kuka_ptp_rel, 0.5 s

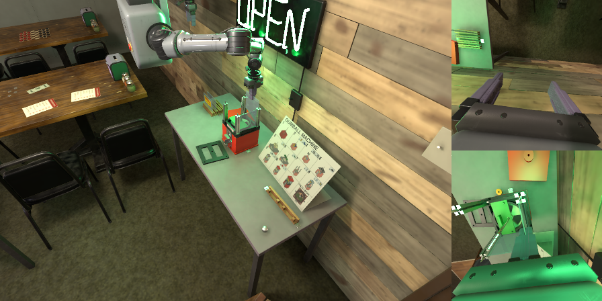R joints 107 48 -126 105 -66 5 -131, 468 -302 1043, 0 -1 -100, 100 10 0, 2. L joints -12 122 4 107 -70 27 117, 395 506 1212, 0 0 -100, 0 100 0, 94. Torso joints 546. Base. Camera -184 -1399 1854, 29 66 -70, 91 -41 0

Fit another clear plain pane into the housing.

R: PTP_REL {A1 -5.28, A2 -1.57, A3 -1.50, A4 -3.15, A5 4.73, A6 -2.93, A7 -1.24}
R: GRIP(0.0)
L: PTP_REL {A1 0.13, A2 0.12, A3 0.04, A4 -0.06, A5 -0.12, A6 0.20, A7 -0.06}
SET_torso({t1 -1.7})
